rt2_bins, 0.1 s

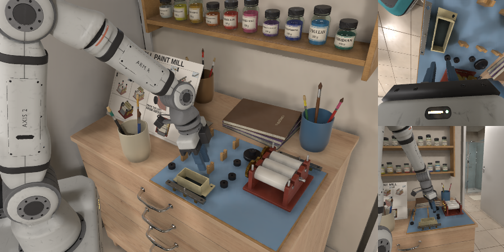R 485 51 120, 23 -10 -97, 55 83 5, 24. Camera 295 -613 722, 19 80 -57, 96 -27 -7

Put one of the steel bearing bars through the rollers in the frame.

0 113 131 122 125 129 108 198
